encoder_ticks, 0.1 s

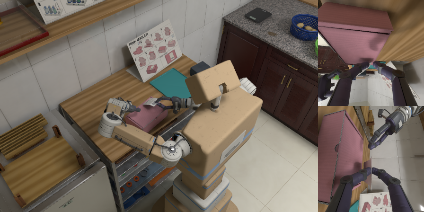R joints 20 29 -67 127 31 -42 24, 426 -44 150, 82 53 -21, 24 0 97, 0, tips 0 -5 145, 0 6 146. L joints 105 25 -125 85 -17 23 -2, 501 64 132, 15 -66 -73, 98 22 0, 8, tips 0 13 146, 0 -12 147. Torso joints 521. Base. Camera -438 813 1484, 47 -47 -75, -71 -71 0
2281,2381,1287,3498,2403,1565,2319,0,0,-5,145,0,6,146,3246,2333,623,3016,1853,2311,2024,8,0,13,146,0,-12,147,521,0,0,2048

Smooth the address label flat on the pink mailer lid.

2296,2298,1280,3451,2411,1536,2285,0,0,7,139,0,-12,136,3246,2333,624,3016,1853,2311,2024,8,0,12,147,0,-12,147,521,0,0,2048
